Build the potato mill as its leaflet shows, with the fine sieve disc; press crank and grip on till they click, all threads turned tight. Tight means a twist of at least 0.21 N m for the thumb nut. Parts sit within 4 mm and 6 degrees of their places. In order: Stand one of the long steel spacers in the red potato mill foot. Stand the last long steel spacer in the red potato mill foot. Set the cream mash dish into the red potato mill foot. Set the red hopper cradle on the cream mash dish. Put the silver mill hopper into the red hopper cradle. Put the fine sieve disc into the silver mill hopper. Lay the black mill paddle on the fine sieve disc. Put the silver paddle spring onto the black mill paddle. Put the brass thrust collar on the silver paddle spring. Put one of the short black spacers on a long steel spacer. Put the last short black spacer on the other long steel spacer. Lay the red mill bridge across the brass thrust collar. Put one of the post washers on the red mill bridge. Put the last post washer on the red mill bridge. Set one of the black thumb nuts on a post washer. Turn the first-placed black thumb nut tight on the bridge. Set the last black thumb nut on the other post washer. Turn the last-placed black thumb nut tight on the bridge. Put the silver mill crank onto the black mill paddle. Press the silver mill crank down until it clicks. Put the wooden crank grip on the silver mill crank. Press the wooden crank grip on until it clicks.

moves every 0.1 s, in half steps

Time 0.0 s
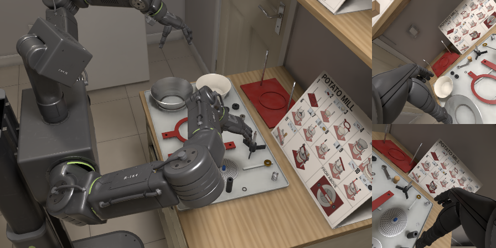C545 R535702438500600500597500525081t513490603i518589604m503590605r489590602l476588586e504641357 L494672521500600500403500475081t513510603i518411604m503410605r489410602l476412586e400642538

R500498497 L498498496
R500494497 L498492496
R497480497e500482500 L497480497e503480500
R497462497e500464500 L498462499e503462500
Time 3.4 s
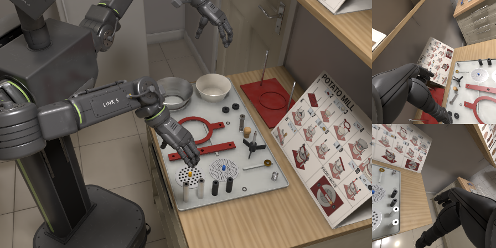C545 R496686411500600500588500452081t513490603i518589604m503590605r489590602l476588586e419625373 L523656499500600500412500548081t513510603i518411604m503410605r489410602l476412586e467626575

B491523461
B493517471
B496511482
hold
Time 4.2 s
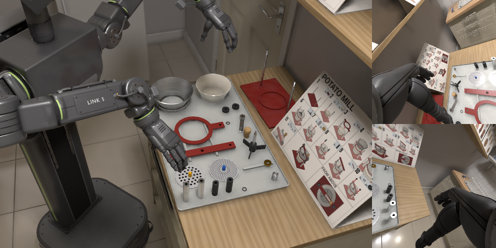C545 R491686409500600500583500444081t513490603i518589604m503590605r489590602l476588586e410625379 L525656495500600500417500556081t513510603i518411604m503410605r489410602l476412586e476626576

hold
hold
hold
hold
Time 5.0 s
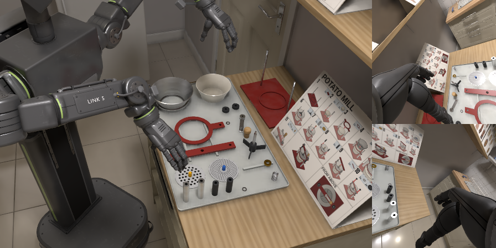C545 R491686409500600500583500444081t513490603i518589604m503590605r489590602l476588586e410625379 L525656495500600500417500556081t513510603i518411604m503410605r489410602l476412586e476626577

E589452
E569462
hold
hold
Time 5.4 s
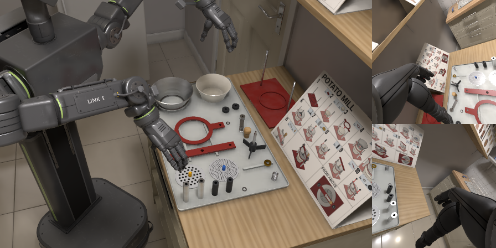C545 R491686409500600500583500444081t513490603i518589604m503590605r489590602l476588586e410625379 L525656495500600500417500556081t513510603i518411604m503410605r489410602l476412586e476626577

hold
hold
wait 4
Li501500500r500507501l500501501
Lm501500500r500532497l501517506
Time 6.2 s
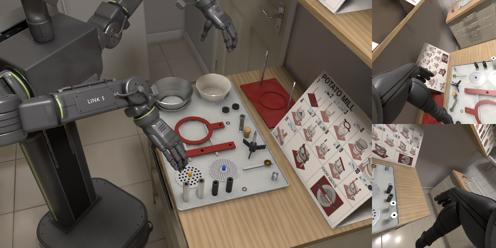C545 R491686409500600500583500444081t513490603i518589604m503590605r489590602l476588586e410625379 L525656495500600500417500556081t513510603i518411604m503410605r489411602l476412586e476626577

Li502500500r501553476l505544499
Lm502500500r502547460l506553476
Lr501524458l504536460
Ll502513468
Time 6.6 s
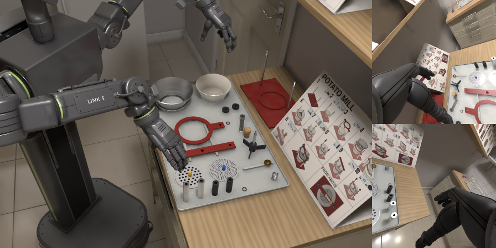C545 R491686409500600500583500444081t513490603i518589604m503590605r489590602l476588586e410625379 L525656495500600500417500556081t513510603i520411604m505410605r491467566l482468567e476626577

Lr500500493l500500485
Lr501500498l500499495
R489498495 L498508501t500495501i500508501m500506500r500499498l500499497
R475498486 L502528509t500489501i500514501m500511500
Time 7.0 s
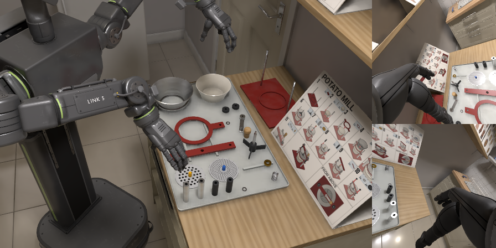C545 R490686409500600500583500444081t513490603i518589604m503590605r489590602l476588586e410625379 L526656495500600500417500556081t513510604i520413605m505412605r492467557l482467551e476626577

R454496472 L508556517t500489501i500514501m500512500r500500499
R432494457 L513582525t500487500i500511500m500512500
R416494446 L516602530t500488500i500511500m500512500
R406494439e394512456 L519614535t500488500i500511500m500512500
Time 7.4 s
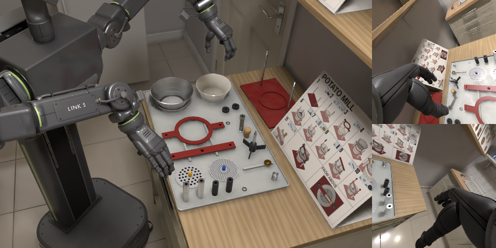C545 R480685402500600500583500444081t513490603i518589604m503590605r489590602l476588586e398626373 L528670499500600500417500556053t513494604i520430606m505427605r492466556l482467550e479637581

R404494438e391516461 L517616534t500495500i500501500m500502500e509616526
R409494442e393524468 L517612528t501478497i499509499m500510498r500500498l500500498e494562519
R412494445e395532473 L513606520t500497500i500502500m500504500r500499500l501500500e486506512
R407494441e390542478 L510610509i500502500m500503500e496508501
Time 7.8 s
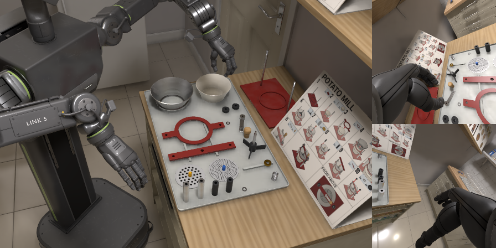C545 R464684392501600500583500444081t513490603i518589604m503590605r489590602l476588586e378630366 L532691504499600499417500556028t513478604i519439605m505437604r492466555l482467549e479651585

R402494435e380554483 L505612489t499506501i501499500m500500501r500500501l500500501e519552493
R399494434 L497604455e543630473
R400494435 L488586421e555678448
R406494439 L479558396e560678418
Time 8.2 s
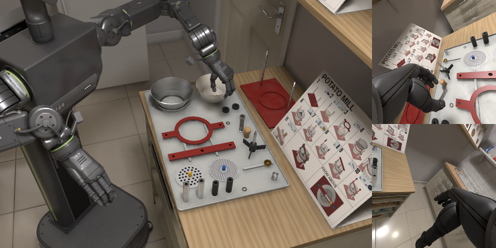C545 R446683381501600500583499444081t513490603i518589604m503590605r489590602l476588586e356642365 L532710498499600500417499556034t512484605i520438605m505437605r492466556l482467550e485668581

R412494445 L471536379e564632398
R430496456 L467522371e565584388
R447496468 L466516369e567536388
R470498483 L467516371e566500390
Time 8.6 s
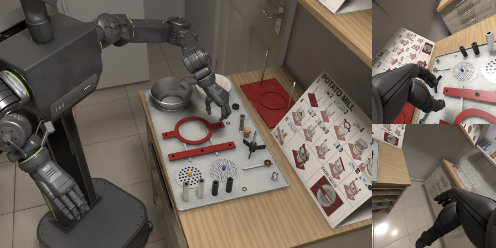C545 R433682372500600500583500444081t513490603i518589604m503590605r489590602l476588586e341655368 L527716475499600500417499556034t512484605i520438605m505437605r492466556l482467550e496687562

L469518374e564474392
L470520376e556468387
L469520378e546470380
L468518378e535476377
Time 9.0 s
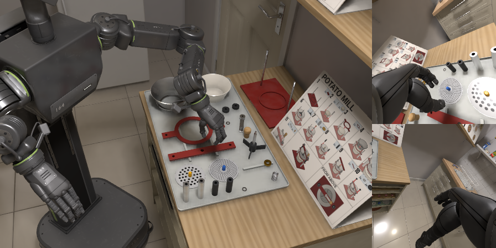C545 R431682371500600500583500444081t513490603i518589604m503590605r489590602l476588586e340657368 L522719455500600501417500556034t512484605i520438605m505437605r492466556l482467550e506683541

L468518378e525474374
R498498501 L469518380e516468375
L470518389e509458386
R499498502 L478514412e502458402
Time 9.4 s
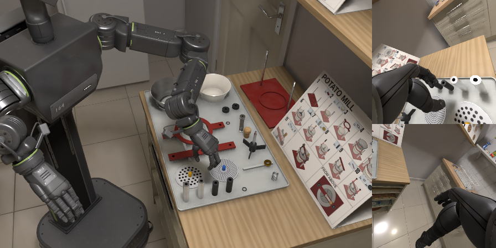C545 R431682371500600500583500444081t513490603i518589604m503590605r489590602l476588586e340656368 L515723430500600501417500556034t512484605i520438605m505437605r492466556l482467550e509677519

L483510439e498468430
L491504468e497480460
hold
hold
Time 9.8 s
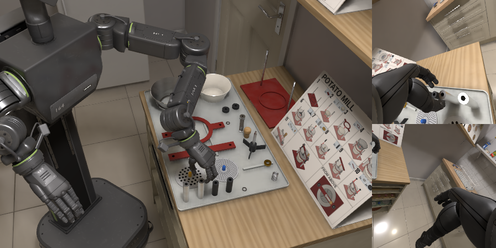C545 R431682371500600500583500444081t513490603i518589604m503590605r489590602l476588586e340657368 L513724422500600501417500556034t512484605i520438605m505437605r492466556l482467550e509672510

hold
hold
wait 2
R499498504 L499498504
R498496506 L498498506
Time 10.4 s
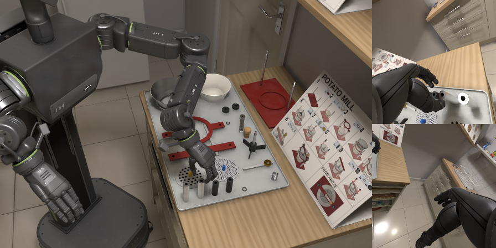C545 R431682371500600500583500444081t513490603i518589604m503590605r489590602l476588586e340657368 L513724422500600500417500556034t512484605i520438605m505437605r492466556l482467550e509672510

hold
hold
hold
L501512502e499498496
L501526502e500494494
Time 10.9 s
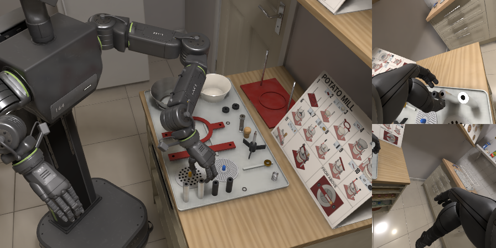C545 R431682371500600500583500444081t513490603i518589604m503590605r489590602l476588586e340656368 L513725422500600500417500556034t512484605i520438605m505437605r492466556l482467550e509672510

L501540502e498502491
L501548502500498500500e497514491
L501548502e495522494
L499544504e495524494
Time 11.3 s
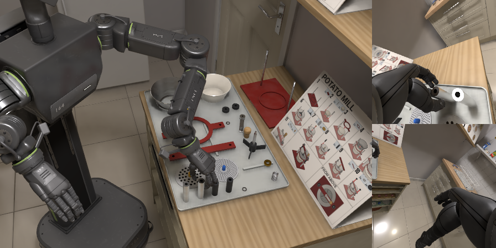C545 R431682371500600500583500444081t513490603i518589604m503590605r489590602l476588586e340656368 L514733422500600500417500555034t512484605i520438605m505437605r492466556l482467550e509673509

L499534504e497518497
L499526504
L499514502
hold
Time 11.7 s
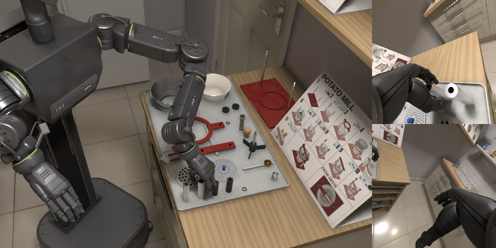C545 R431682371500600500583500444081t513490603i518589604m503590605r489590602l476588586e340657368 L514738422500600500417500555034t512484605i520438605m505437605r492466556l482467550e508676508

hold
hold
L499500502498500499500t500496500i500503500m500503500
Lt500490500i500508500m500509500
Lt500494500i500505500m500505500
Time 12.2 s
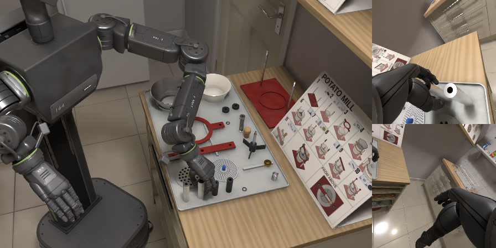C545 R431682371500600500583500444081t513490603i518589604m503590605r489590602l476588586e340656368 L514738422500600500417500555028t512481605i520441605m505440605r492466556l482467550e508676508

Lt501493499m500503499r500500499l500500499
Lt500499500i500502500m500502500r500500499l501500500
Lt500496500i500505500m500505500r500499500
Lr500500501
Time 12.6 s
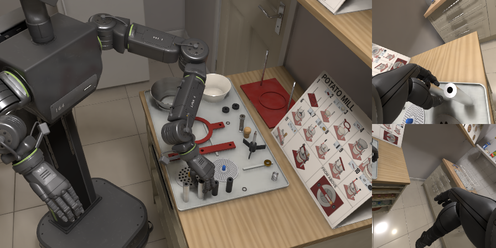C545 R431682371500600500583500444081t513490603i518589604m503590605r489590602l476588586e340656368 L514738422500600500417500555019t513476604i520444605m505444605r492466555l482467550e508676508

Li499502500m500501500
Lt501491497i499503499m500503498r500500499l500500499
Lt502484495i499506498m499506497r500500497l500500498
Lt502483494i499508497m499508497
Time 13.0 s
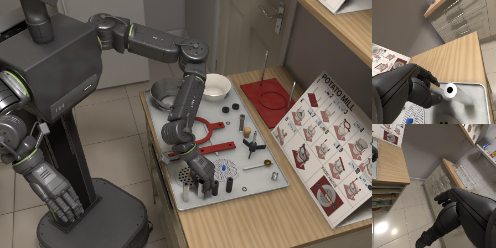C545 R431682371500600500583500444081t513490603i518589604m503590605r489590602l476588586e340656368 L514738422500600500417500555013t513473604i520447605m505447605r492466555l482467549e508676508

Li499510497m500509497r500500498l500500498
Lr500500498l501500498
L499496504r500500498
L499480504t501484494r500500498l500500498
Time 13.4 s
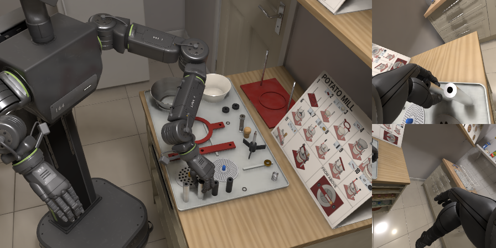C545 R431682371500600500583500444081t513490603i518589604m503590605r489590602l476588586e340656368 L514738422500600500417500555012t513472604i521448605m506448605r492466552l483467547e508676508

L499462504
L501444504r500500498l500500498
L504432507e507450504
L518418522500496500500r500500498l500499498e510416515
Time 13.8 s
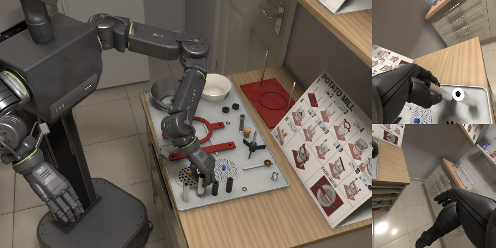C545 R431682371500600500583500444081t513490603i518589604m503590605r489590602l476588586e340657368 L514730422500600500417500555012t513472604i521448605m506448605r492466550l482467545e509672510

L536408540500490500500e509408534
L553410562500484500500e505412552
L565418576500480500500r500499499l500499499e501424565
L573430584501476498500e498442570
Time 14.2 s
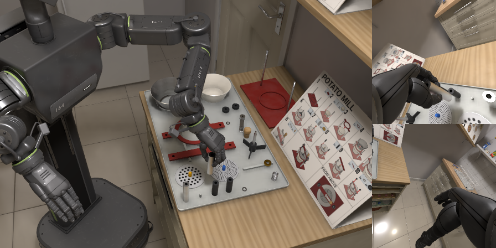C545 R431682371500600500583500444081t513490603i518589604m503590605r489590602l476588586e340656368 L522715431500600499412501548012t513472604i521448605m506448605r492466548l482466544e510656518

L578438588501474498500e493446565
L581446591500472500500e491458566
L583452592500470500500r499499499e490470562
L583458594498468499500e491486560
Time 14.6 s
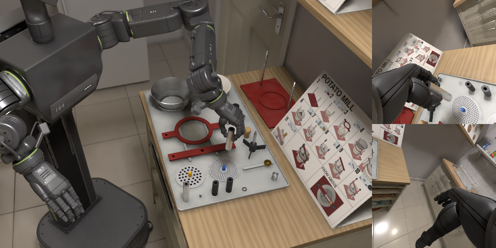C545 R431682371500600500583500444081t513490603i518589604m503590605r489590602l476588586e340657368 L537704447501600499405501532012t513472604i521448605m506448605r492465548l482465543e509648531

L583462594499468498500e490490555
L584466596501468498500e488484548
L584468596501468498500e486480540
L584470596501468498500
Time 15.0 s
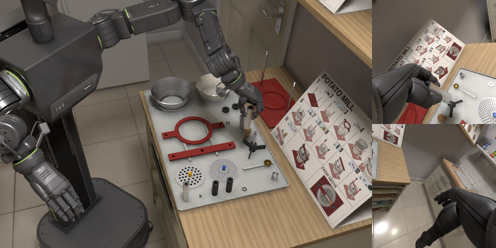C545 R431682372500600500583500444081t513490603i518589604m503590605r489590602l476588586e340656368 L553698464502600499401502513012t513472604i521448605m506448605r491465547l482465543e507645540

L584470596501468498500
L586474597501468498500
L586476597501470498500
L586480597499470498500e497502512
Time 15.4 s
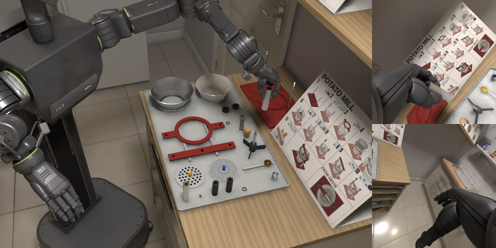C545 R431682372500600500583500444081t513490603i518589604m503590605r489590602l476588586e340657368 L569694481502600499400502493012t513472604i521448605m506448605r491465547l482465543e506646546

L587480595499472498500e499500502
L587482595501474496500e502502494
L586486597501476496500e506506487
L583490594501480498500e508508479
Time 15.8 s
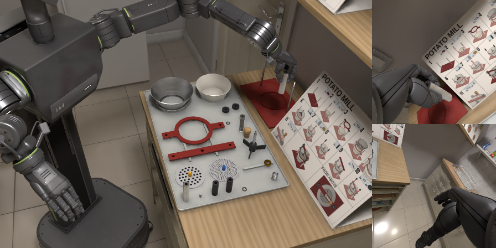C545 R431682372500600500583500444081t513490603i518589604m503590605r489590602l476588586e340656368 L586691498503600499403503477012t513472604i521448605m506448605r491465547l482465543e506646546

L578494588501482498500
L563500569
L546504549
L524504526
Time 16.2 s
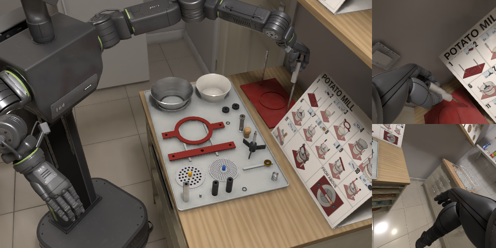C545 R432682372500600500583500444081t513490603i518589604m503590605r489590602l476588586e340656368 L598690511503600499405503469012t513472604i521448605m506448605r491465547l482465543e508648541

Lt502485495r500499500
hold
hold
hold
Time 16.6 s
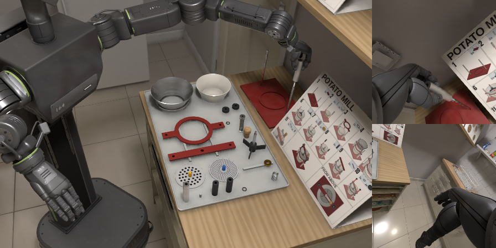C545 R431682372500600500583500444081t513490603i518589604m503590605r489590602l476588586e340656368 L600691512504600499405503469012t513472604i521448605m506448605r491464547l482465543e508649541

hold
L496498499
hold
L496498499
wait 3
L498500501
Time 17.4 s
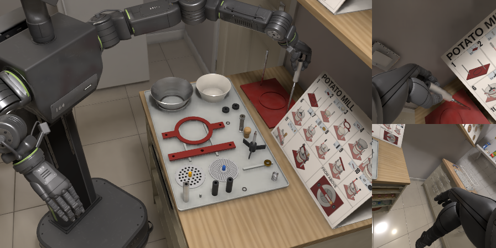C545 R432682372500600500583500444081t513490603i518589604m503590605r489590602l476588586e340656368 L600691512504600499405503469012t513473604i521448605m506448605r491464547l482465543e508649541

L498504501499500502500
L498508501
L496510499
L496510499
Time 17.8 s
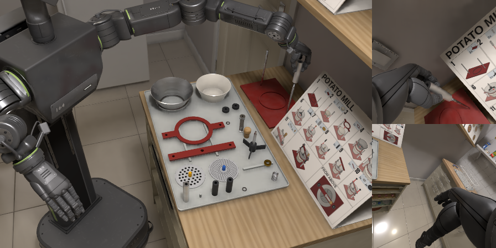C545 R432682372500600500583500444081t513490603i518589604m503590605r489590602l476588586e340656368 L600692512503600499405503469012t513473604i521448605m506448605r491464547l482465543e508649540

L496510501
L498512501
L498512501
L498512501
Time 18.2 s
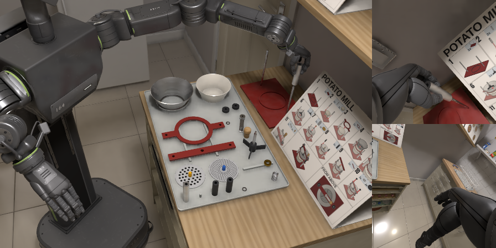C545 R431682372500600500583500444081t513490603i518589604m503590605r489590602l476588586e340656368 L600695512503600499405502469012t513473604i521448605m506448605r491464547l482465543e508650541

L498510501
L500510500
L500508500
L497506503
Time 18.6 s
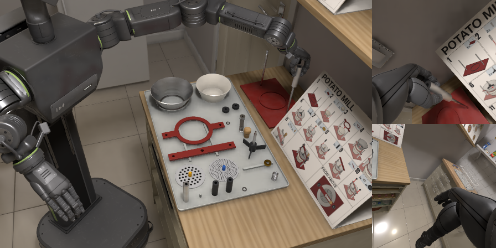C545 R431682372500600500583500444081t513490603i518589604m503590605r489590602l476588586e340656368 L600697512503600499405502469012t513473604i521448605m506448605r491464547l482465543e508651540

L493502502
L494500500
hold
L499500498
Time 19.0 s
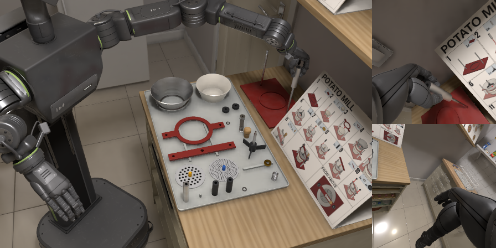C545 R431682372500600500583500444081t513490603i518589604m503590605r489590602l476588586e340656368 L599698512503600499405503469012t513473604i521448605m506448605r491464547l482465543e508652541

L500500500
L499502502
L497502503
hold
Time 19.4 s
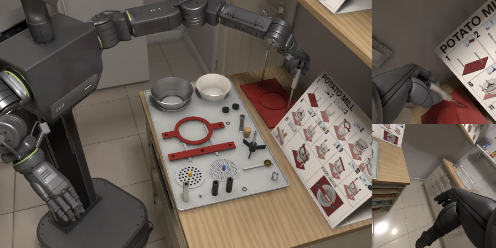C545 R432682372500600500583500444081t513490603i518589604m503590605r489590602l476588586e340656368 L600698512503600499405502469012t513473604i521448605m506448605r491464547l482465543e508652541

L496500501
hold
hold
hold
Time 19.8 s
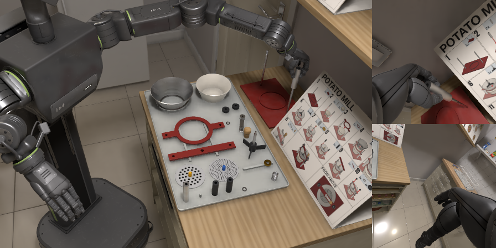C545 R432682372500600500583500444081t513490603i518589604m503590605r489590602l476588586e340656368 L600699512503600499405502469012t513473604i521448605m506448605r491464547l482465543e508652541

hold
hold
L497496503
hold
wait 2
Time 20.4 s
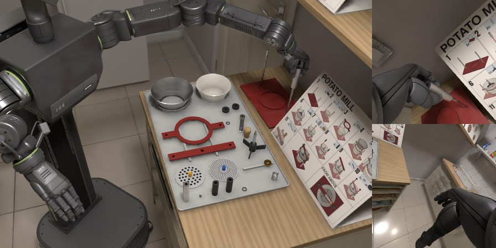C545 R431682372500600500583500444081t513490603i518589604m503590605r489590602l476588586e340656368 L600698512503600499405502469012t513473604i521448605m506448605r491464547l482465543e508652541

L496510501496500499500
L498524501492500498500
L497536503483500493500
L496542505474500490500
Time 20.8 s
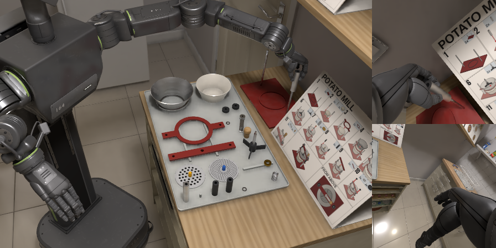C545 R432682372500600500583500444081t513490603i518589604m503590605r489590602l476588586e340656368 L600703512505600493405503469012t513473604i521448605m506448605r491464547l482465543e508654543

L495550509464500487500t503484495i498510497
L495556509460502486500
L496560507458502486500
L496558507458502486500
